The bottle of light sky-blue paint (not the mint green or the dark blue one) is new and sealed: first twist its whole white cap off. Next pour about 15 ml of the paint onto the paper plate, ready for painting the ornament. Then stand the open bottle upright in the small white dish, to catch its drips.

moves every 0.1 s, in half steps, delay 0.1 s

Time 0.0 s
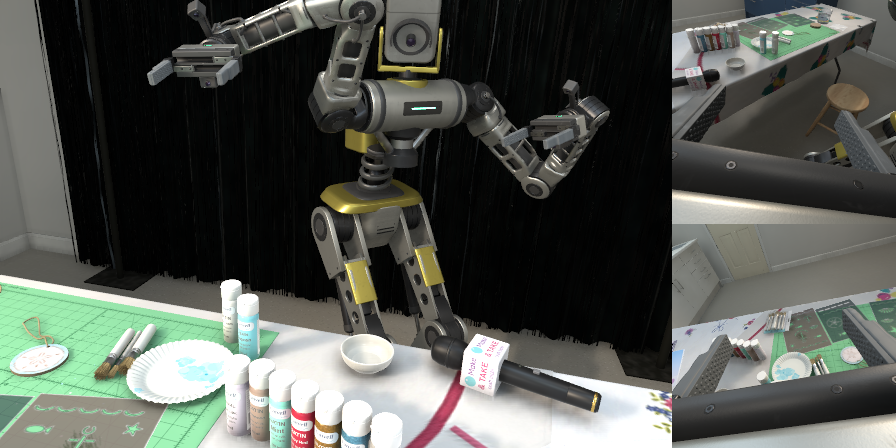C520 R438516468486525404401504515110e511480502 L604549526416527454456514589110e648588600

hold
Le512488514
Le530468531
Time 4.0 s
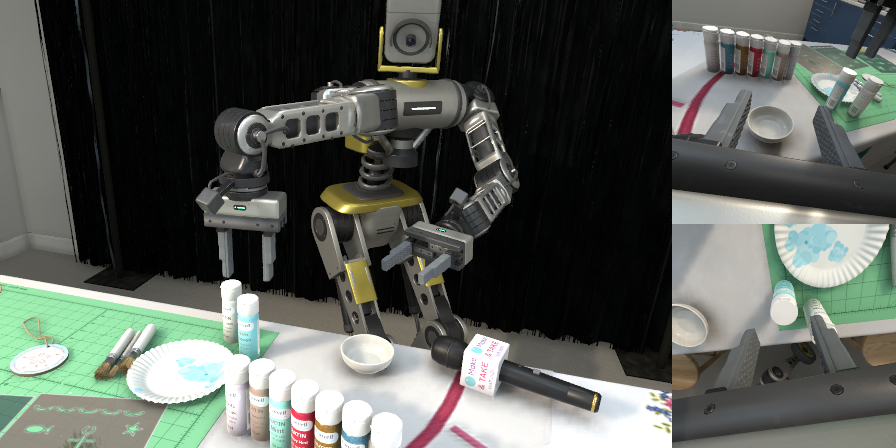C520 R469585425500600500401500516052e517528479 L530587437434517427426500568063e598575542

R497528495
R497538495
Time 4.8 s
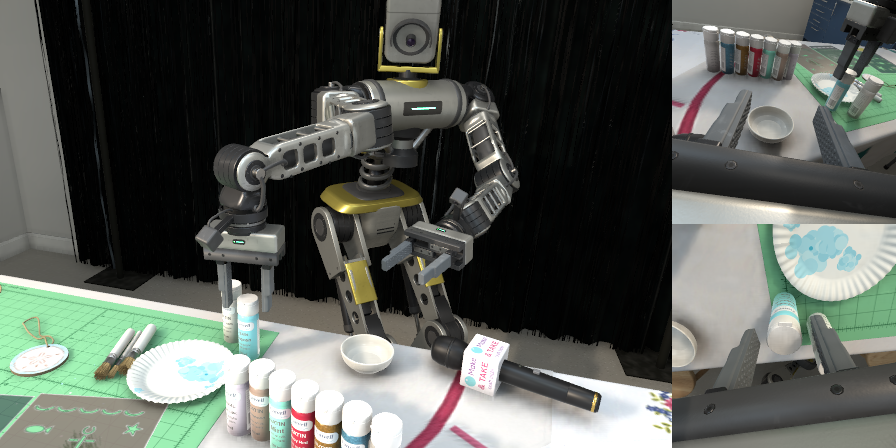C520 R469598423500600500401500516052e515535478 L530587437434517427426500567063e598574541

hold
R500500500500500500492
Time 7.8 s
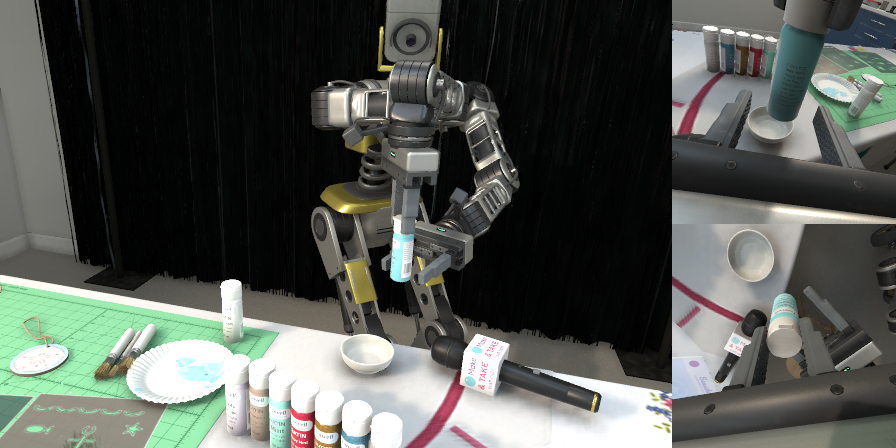C520 R529568436500600500475500597032e554526502 L530587437434517427426500567063e598574542

R520502521e502566504
R512500514e500536504
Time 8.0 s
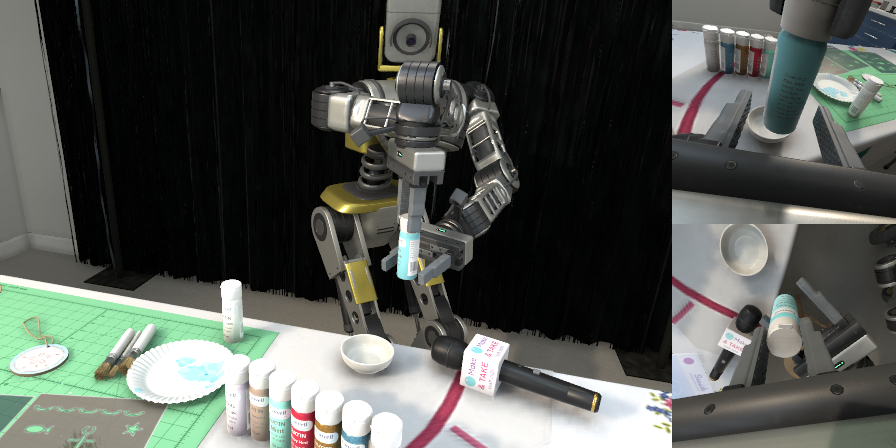C520 R532568439500600500475500597032e555538502 L530587437434518427426500567063e598574542

R508498507e500518504
R504500503 L500500500501500502492e508496498
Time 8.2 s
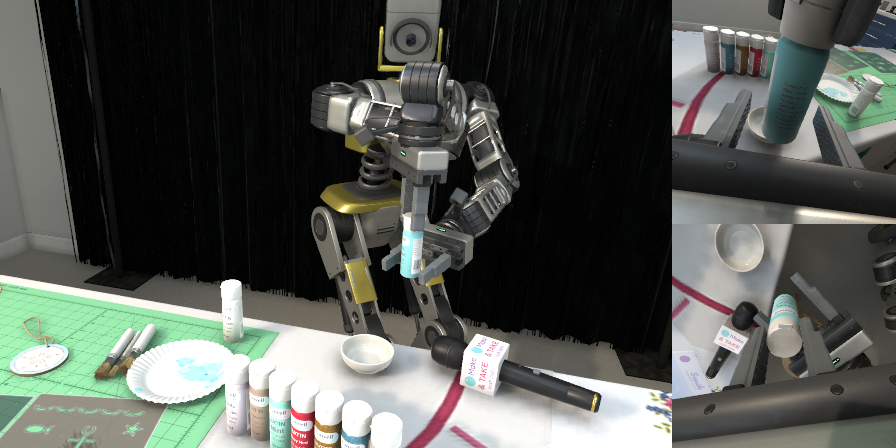C520 R533568440500600500475500597032e555542502 L530587437434517427426500567063e597574542

Le510496497
L500500500500500500492
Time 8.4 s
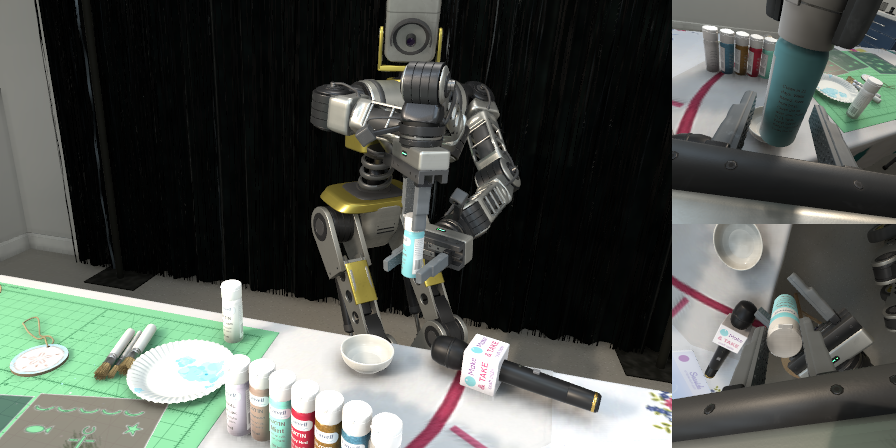C520 R533568440500600501475499597032e555543502 L530587437434517427426499567055e599574541

hold
L501500502500500500492
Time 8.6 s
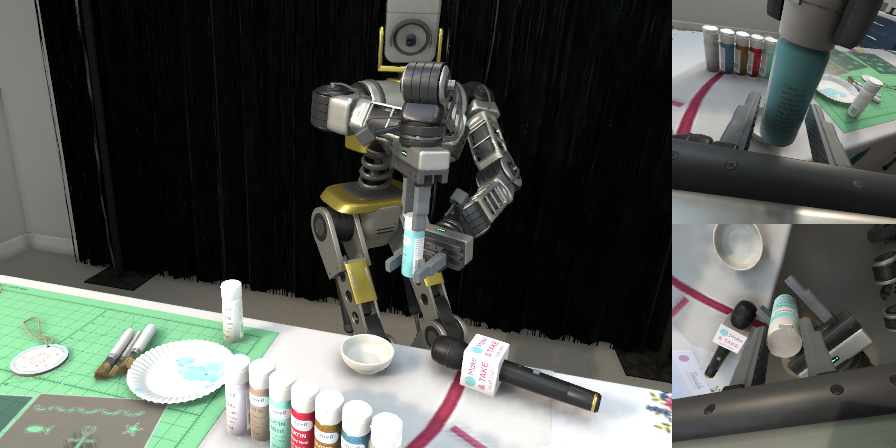C520 R533568440500600501475499597032e555543502 L530587437433517427426500567046e599574541

hold
L500500500500500500492
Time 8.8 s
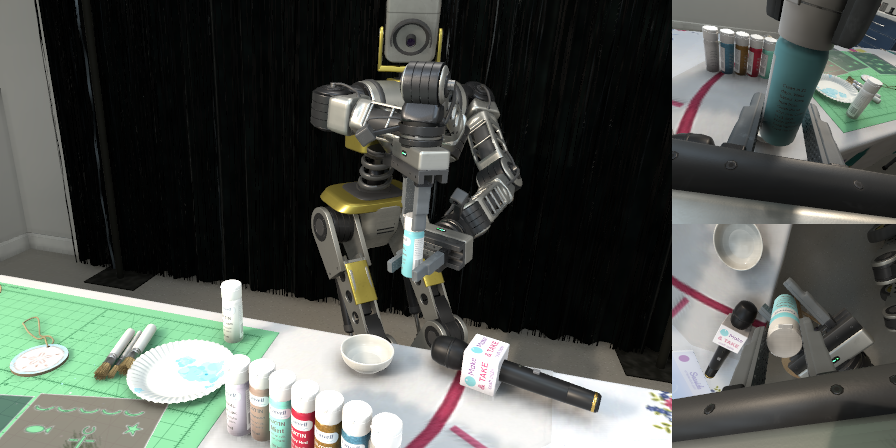C520 R533568440500600501475499597032e555543502 L530587437434517427426500567038e599574541

hold
L498500501500500500492
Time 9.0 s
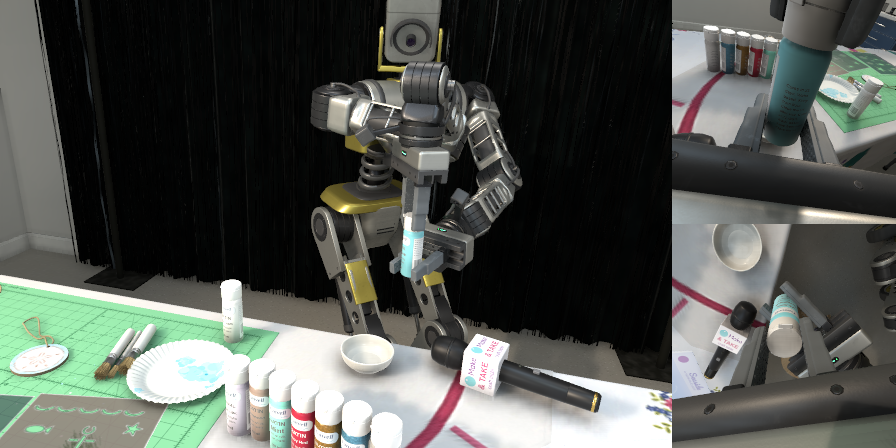C520 R533568441500600501475499597032e555543502 L530587437434517427426500567032e599574541

hold
hold
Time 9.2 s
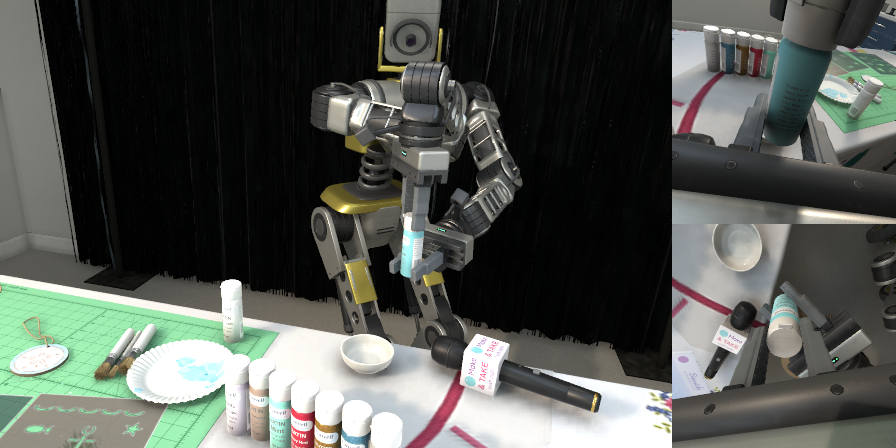C520 R533568441500600501475499597032e555543502 L530587437434517427426500567031e599574541

hold
R500498500497476499500
R500498500497450499500
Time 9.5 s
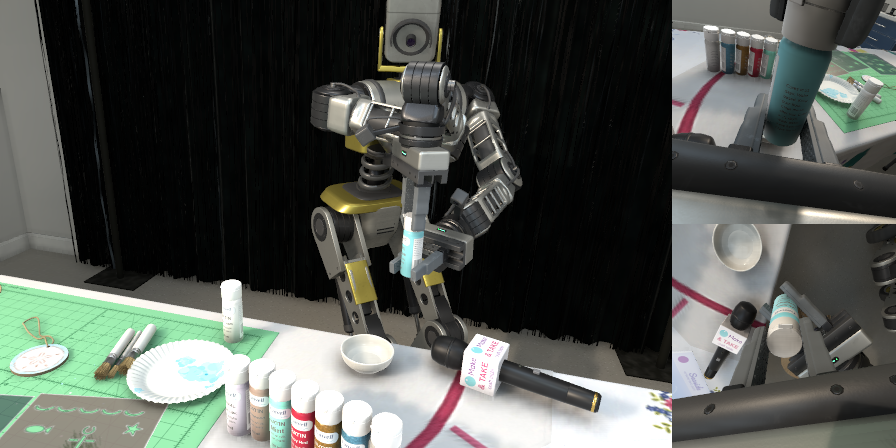C520 R533568440500600501473499596032e555543502 L530587437434517427426500567031e599574541

R502500499499422498500e502500504
R502500499499402498500 L501502502502502499500
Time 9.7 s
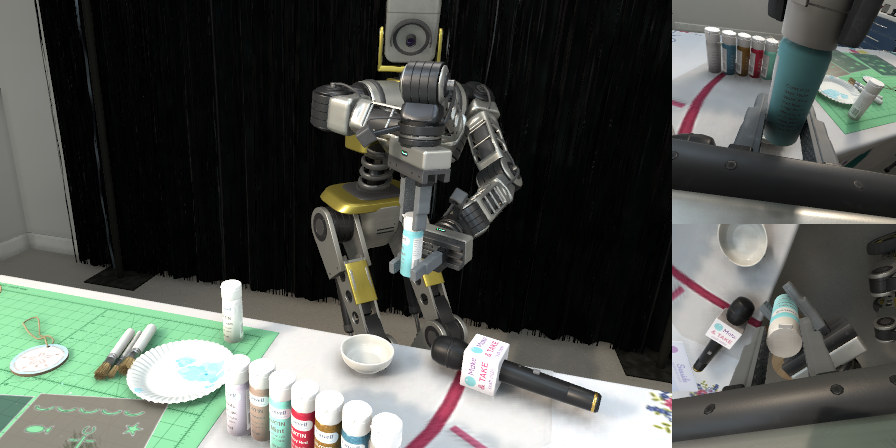C520 R533568440500600500452500588032e555543502 L530587437434517426425500567031e599574541

R501498502500392500500e501498502 L500500500
R500498500500392500500
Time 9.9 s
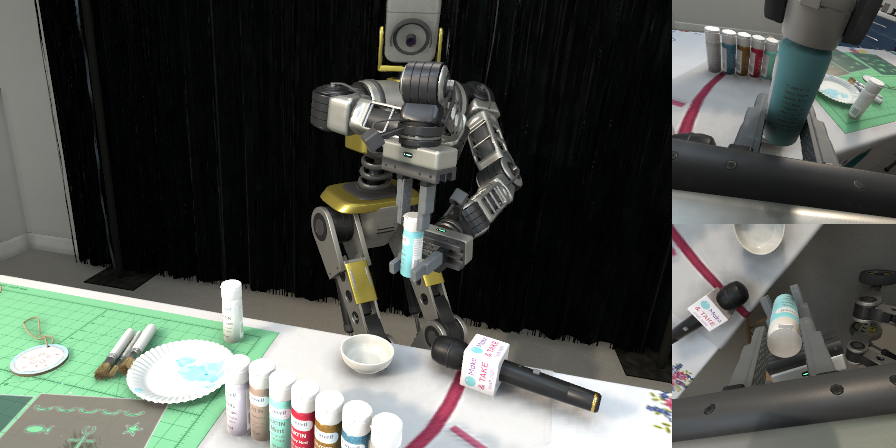C520 R533568440500600500422500563032e555543502 L530587437434517427426500567031e599574541

R500498500500392500500e501498502
R498500501500392500500
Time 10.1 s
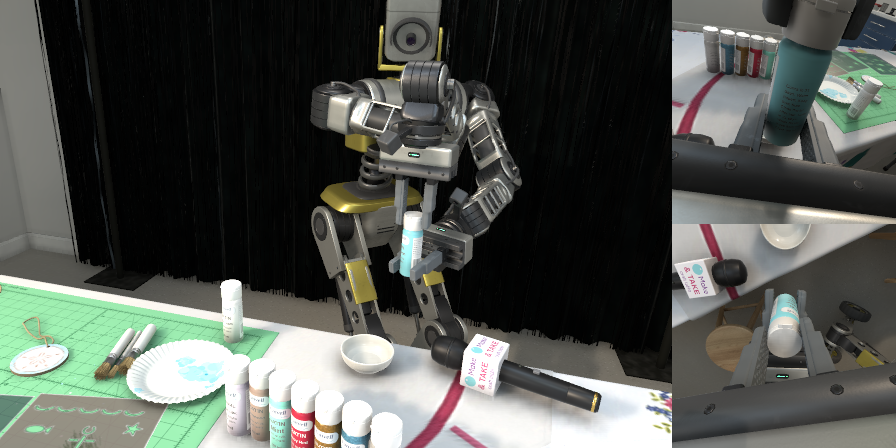C520 R533568440501600500404501526032e555543502 L530587437434517427426500567031e598573541

R498498501498394501500e504496503
R498498501499394503500 L502500499
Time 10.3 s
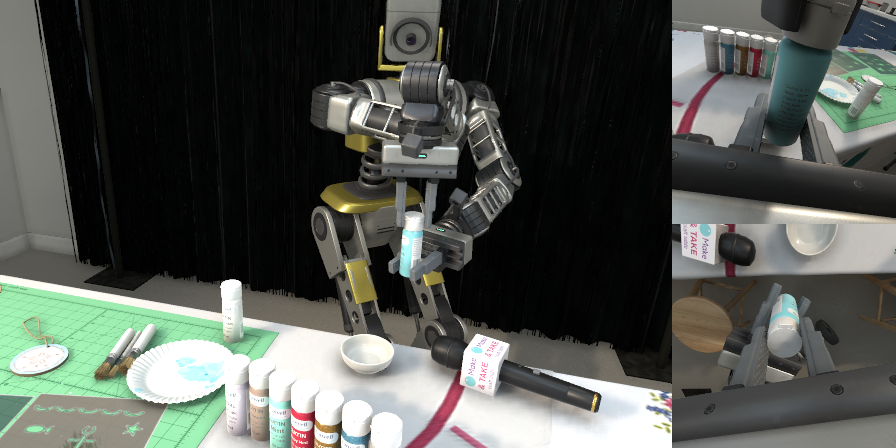C520 R533568440501600500401501486032e555542502 L529587437434517427426500567031e599574541

R498498501499392503500
R496498500499392503500e500500500
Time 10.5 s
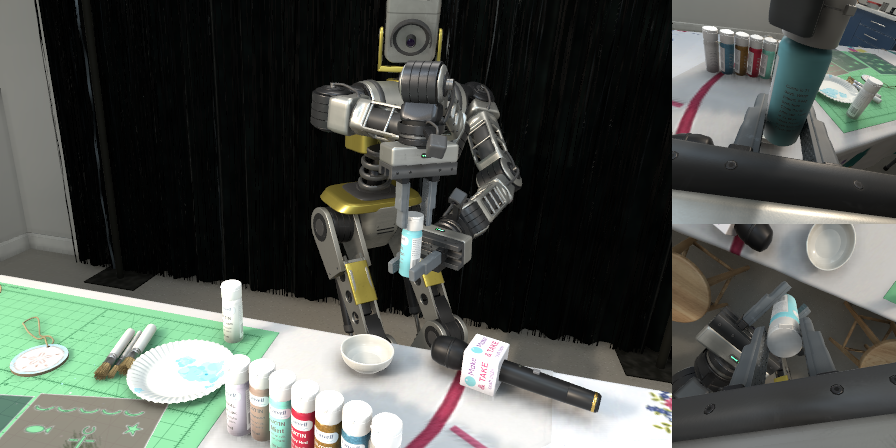C520 R533568440501600500410501457032e555542502 L529587437434517427426500567031e599574541

R496500500499394503500
R496498497496394502500
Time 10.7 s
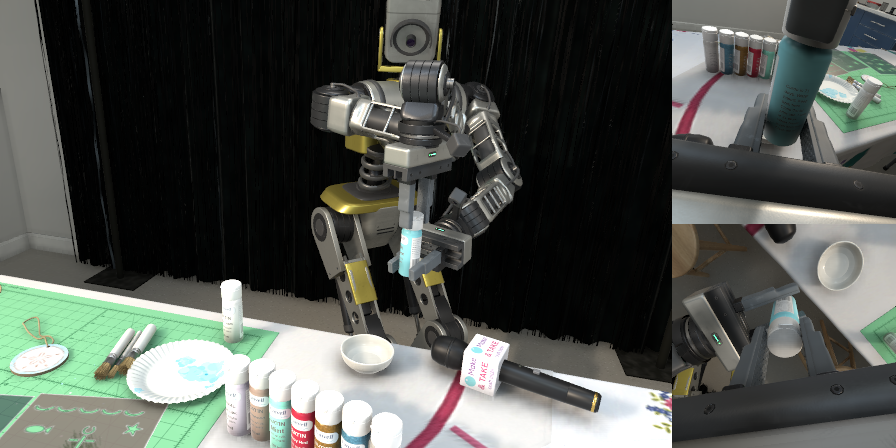C520 R533568441501600501435501424032e555542502 L529587437434517427426500567031e599574541

R496500497496394502500e501502502
R496498497496394502500
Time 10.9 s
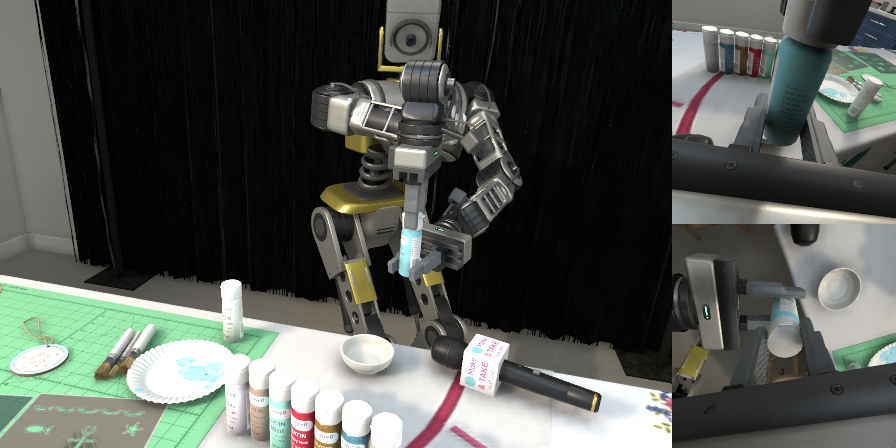C520 R534568441501600501470501405032e555543502 L529587437434517427426500567031e599573541

R496498497496392502500e501500502
R496498497496394502500
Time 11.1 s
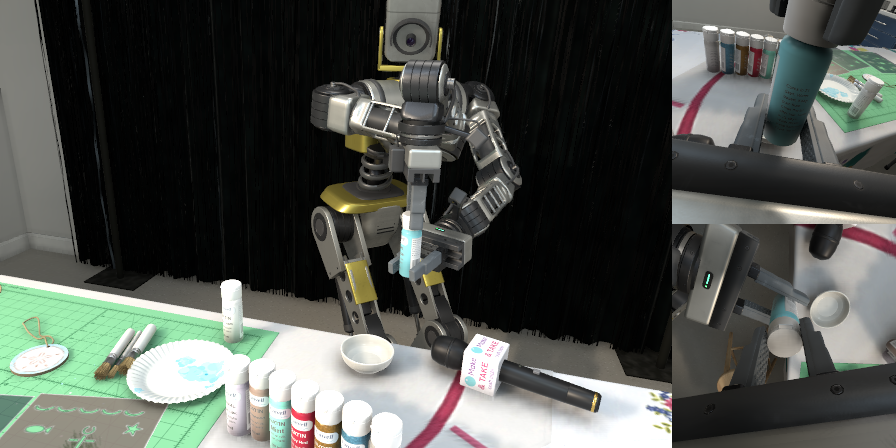C520 R533567441501600501520501402032e555542502 L529587437434518427426500567031e598573541

R496498497498406501500e501498502
R496498497498424501500
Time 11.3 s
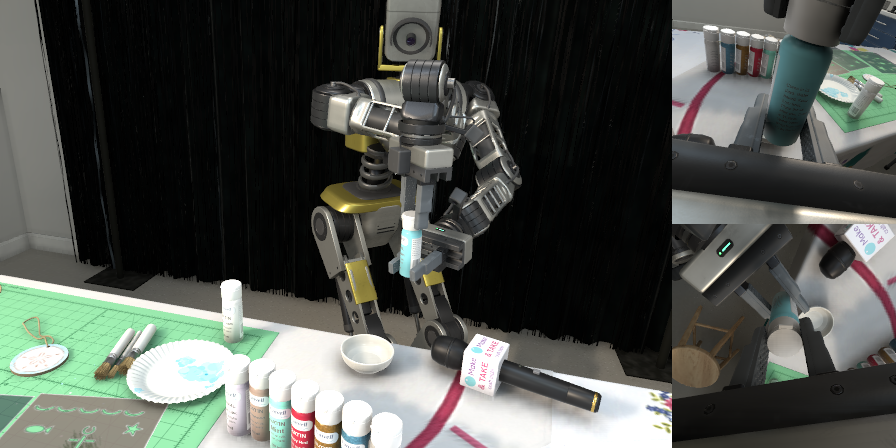C520 R533567441501600501548500412032e555543502 L529587436434518427426500567031e598573541

R498498496498450501500
R498500496498474501521
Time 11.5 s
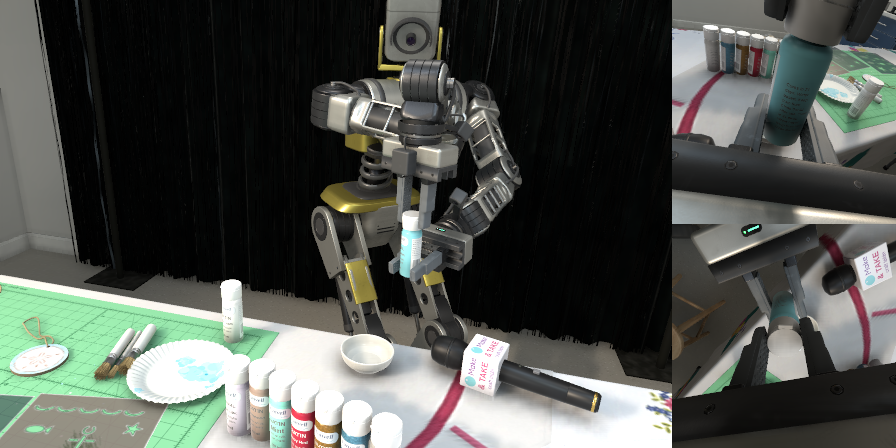C520 R533567441501600501572500430032e555542502 L530587436434518427426500567031e598573541

R498500496498488501500
hold
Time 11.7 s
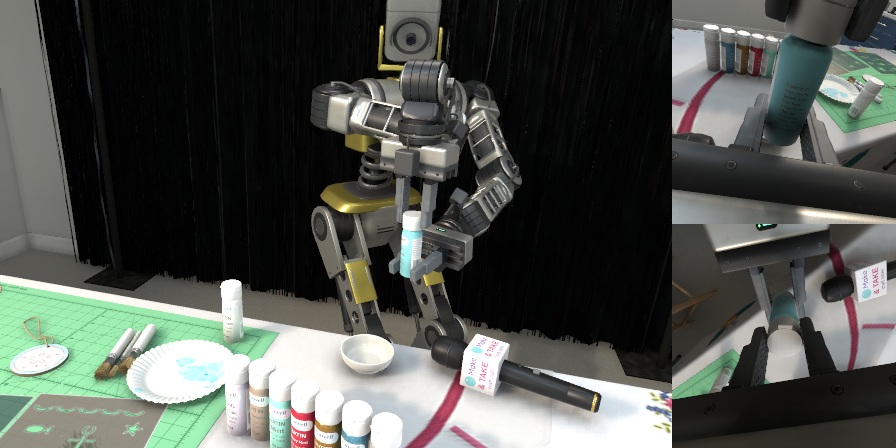C520 R533567441501600500579500438046e555542502 L530587436434518427426500567031e598573541

R500500500
R500500500499506503500
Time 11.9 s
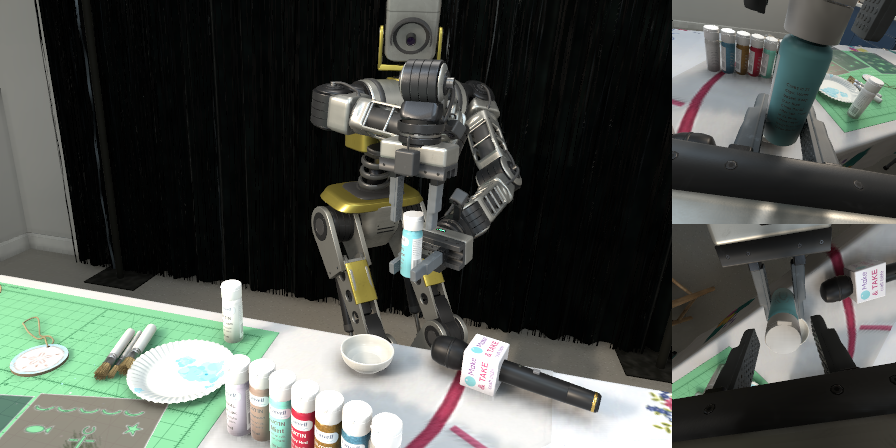C520 R533567440501600500580500440053e555543502 L530587437434517427426500567031e599573541

R500500500501534502500
R501500502500566500500
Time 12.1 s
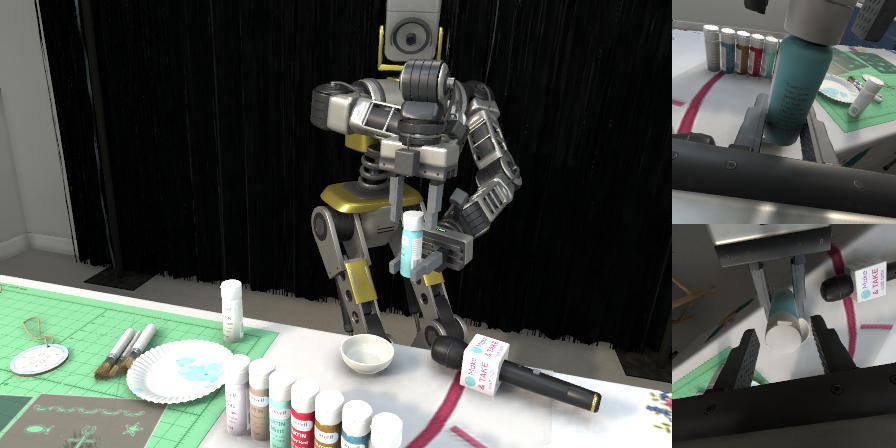C520 R533567440500600500577500436053e555542502 L530587437434517427426500567031e599573541

R498500501500592500500
R500500500500606500500e500502500
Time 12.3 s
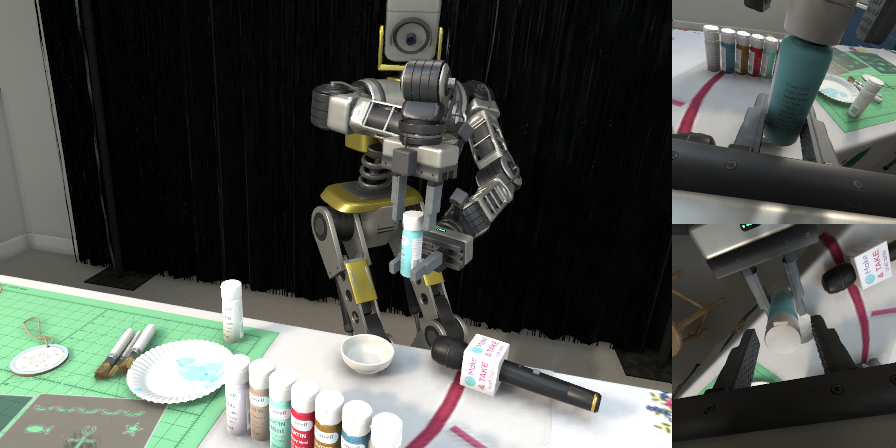C520 R533567440500600500555500416053e555542502 L530587437434517427426500567031e599573541

R500500500500612500500
R500500500500614500500
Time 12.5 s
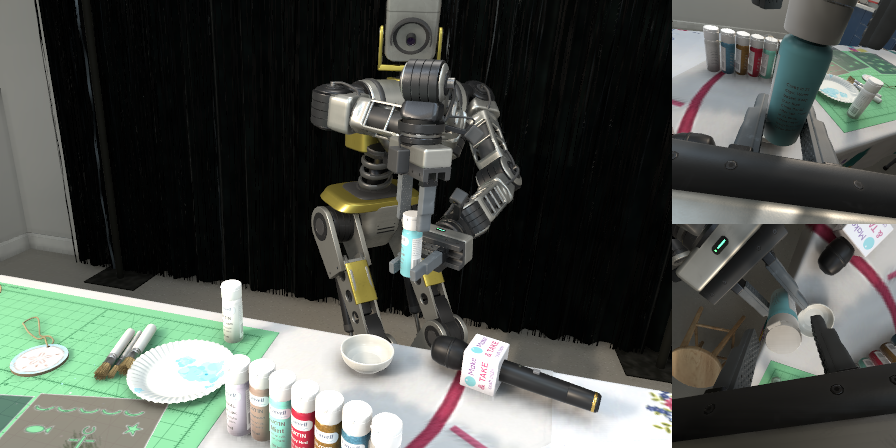C520 R533567440500600500527500404053e555542502 L530587437434517427426500567031e599573541

R501498502500614500500e501500502
R501500502500612500500
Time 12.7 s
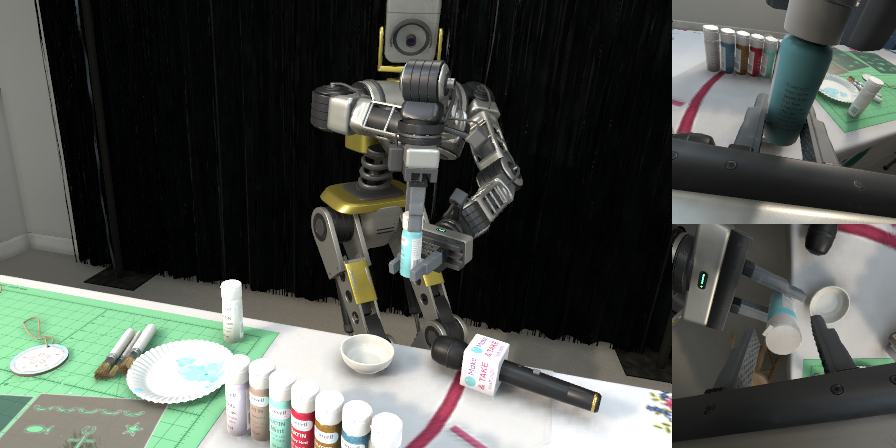C520 R533567440500600500473500404053e555542502 L530587437434517427426500567031e599573541

R500502500500612500500e500502500
R500500500500614500500
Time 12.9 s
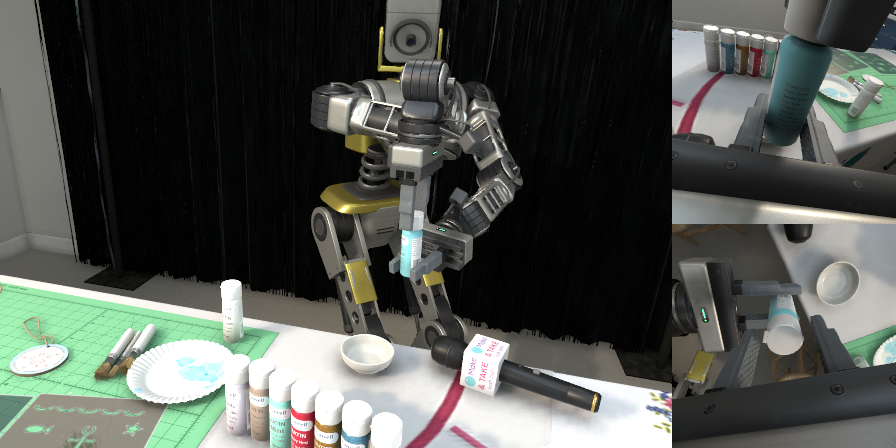C520 R533567441500600500444500417053e555542502 L530587437434517427426500567031e599573541

R500500500500614500500e499500498
R500498500500614500500
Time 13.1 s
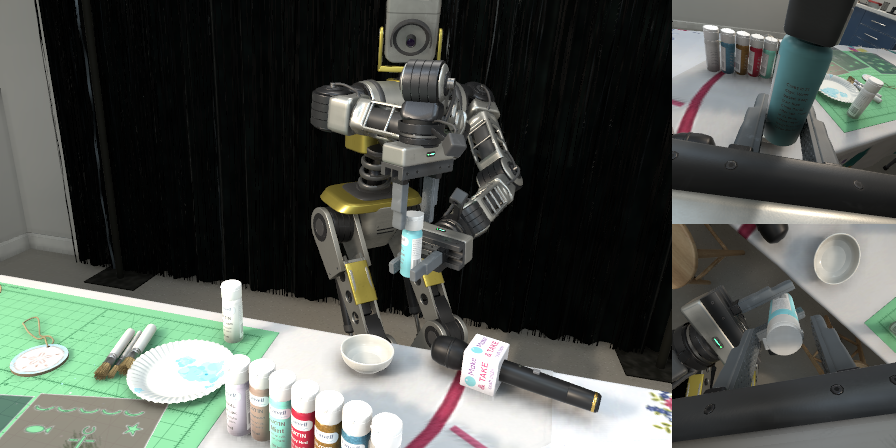C520 R533567441500600500415500448053e555542502 L530587437434517427426500567031e599574541

R500500500500614500500e499502498
R500500500500610500500
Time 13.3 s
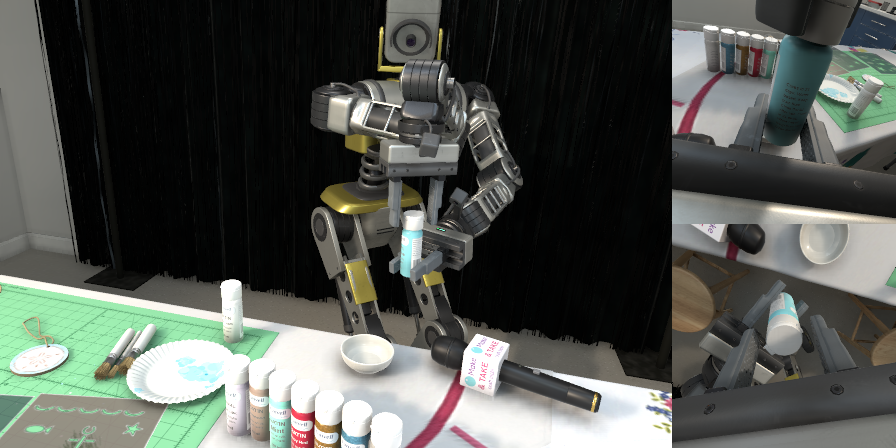C520 R533567441500600500401500489053e555541502 L530587437434517427426500567031e599573541

R500500500500594500500e500502500
R500498500500572500492
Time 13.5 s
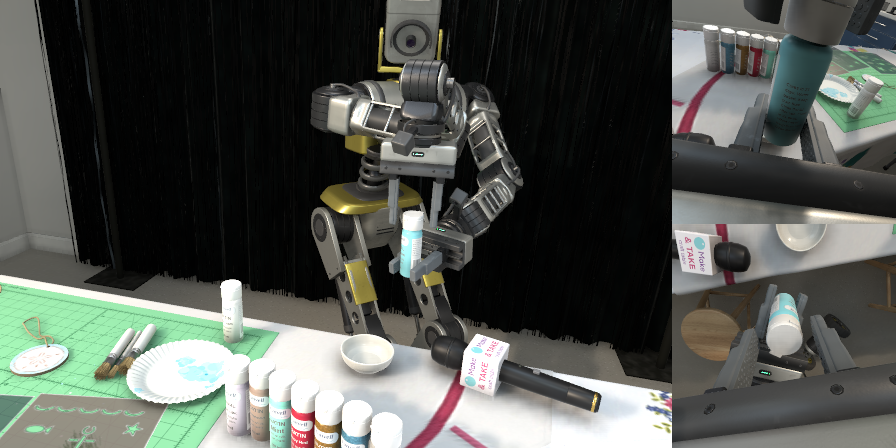C520 R533567440500600500408500539053e555542502 L530587437434517427426500567031e599574541

R500500500501540502500
R500500500500514500492
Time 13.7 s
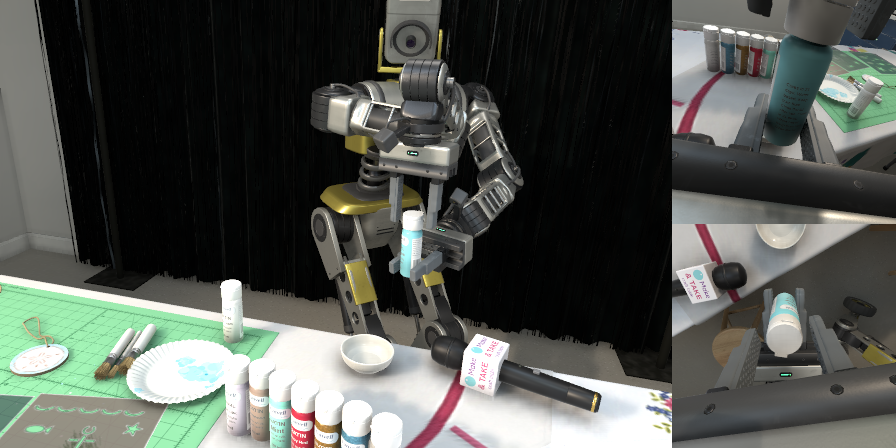C520 R533567441500600500419500559045e555541502 L530587437434517427426500567031e599574541

R500500500500502500500
R500500500500498500492
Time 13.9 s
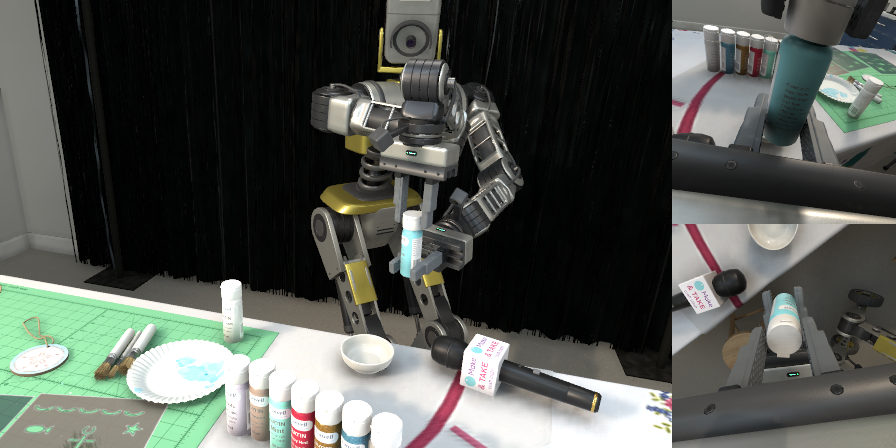C520 R533567441500600500421500561037e555541503 L530587437434517427426500567031e599574541

hold
R500500500500500500492
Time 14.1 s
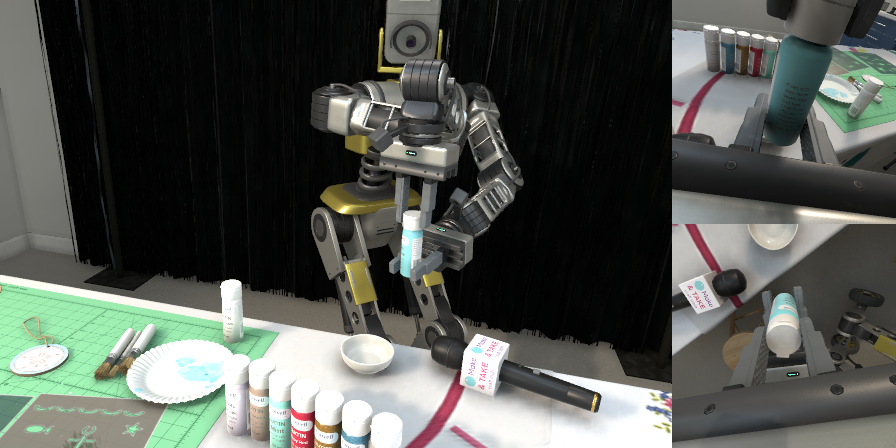C520 R533567441500600500420500561032e555541503 L530587437434517427426500567031e599574541

hold
R500500500500496500500
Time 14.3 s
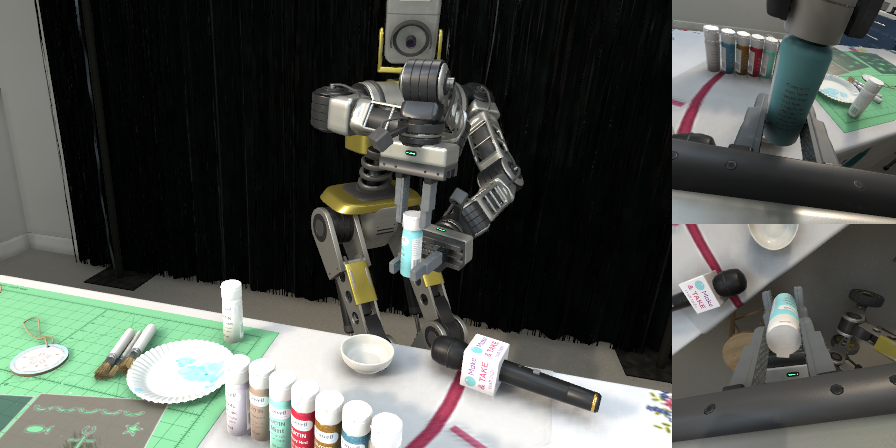C520 R533567441500600500421500561032e555541503 L530587437434517427426500567031e599574541

R500500500500474500500
R500500500500448500500
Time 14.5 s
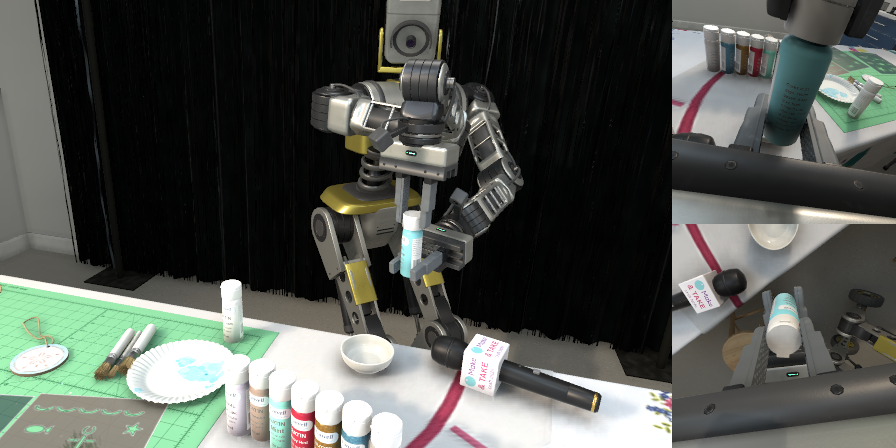C520 R533567441500600500420500560032e555541503 L530587437434517427426500567031e599574541

R500500500500422500500
R500500500500404500500
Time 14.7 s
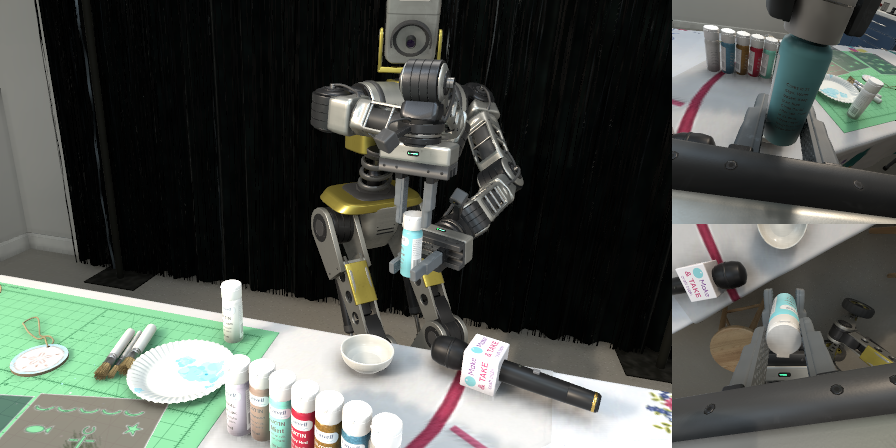C520 R533567440500600500410500544032e555542502 L530587437434517427426499567031e599574541

R500500500501398502500e500498500
R498500501499398503500
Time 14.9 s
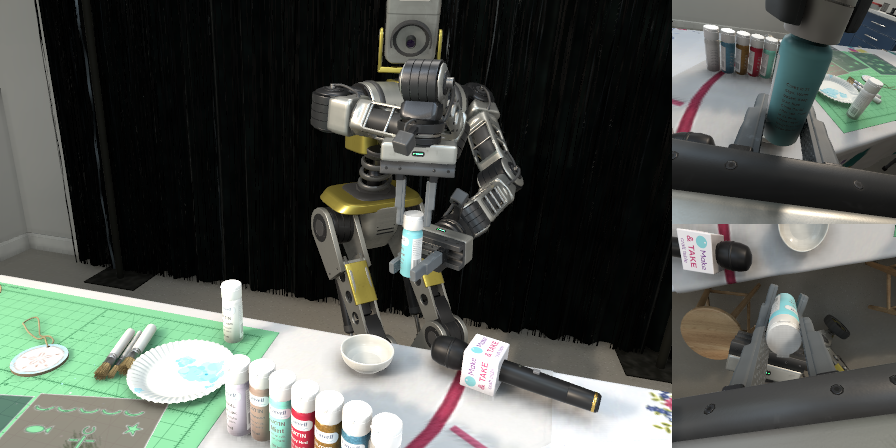C520 R533567440501600500400501509032e555542502 L530587437434517427426499567031e599574541

R498500501499396503500
R497500499499396503500e500500500
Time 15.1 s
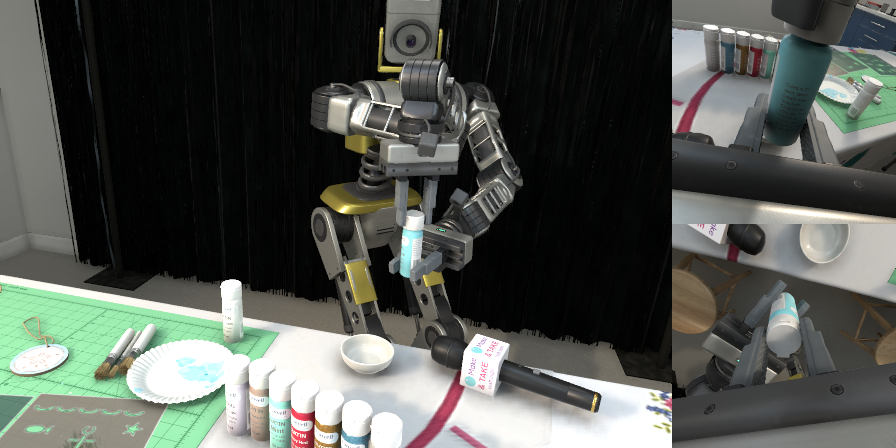C520 R533567441501600500404501471032e555542502 L530587437434517427426499567031e599574541

R499500498499396503500
R499500498498396501500
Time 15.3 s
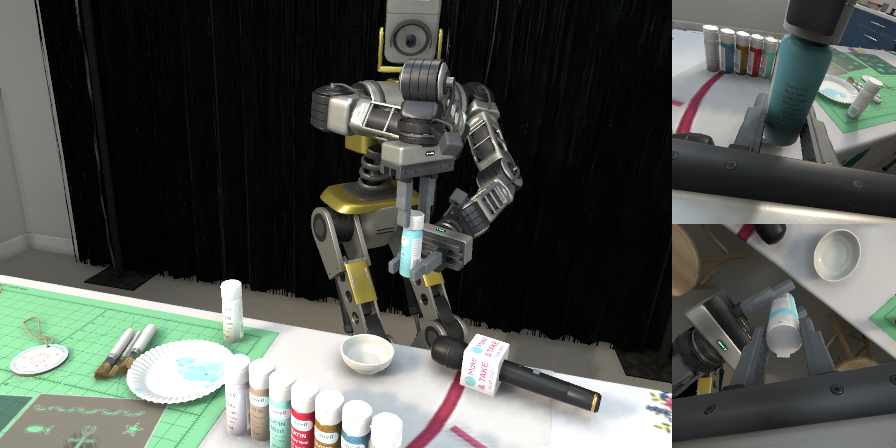C520 R533567441501600501423501436032e555542502 L530587437434517427426499567031e599574541

R499500498498396501500e501500502
R497500499496398502500
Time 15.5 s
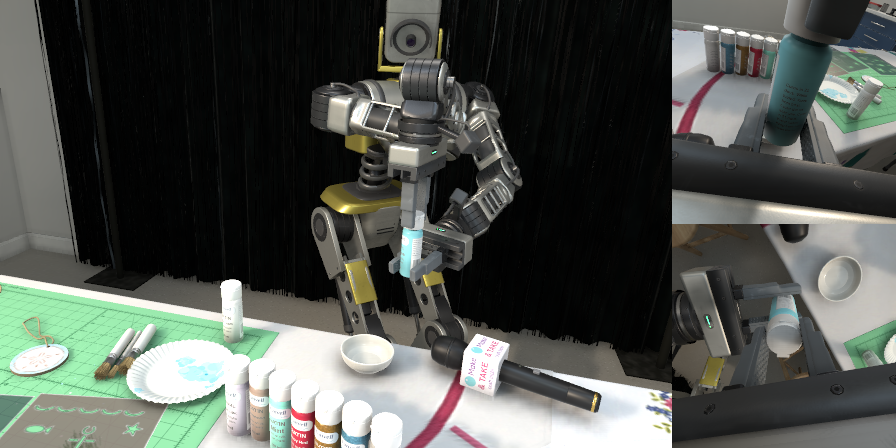C520 R533567441501600501462501407032e555542502 L530587437434517427426500567031e599574541

R497500499496398502500
R499500498498396501500e501500502
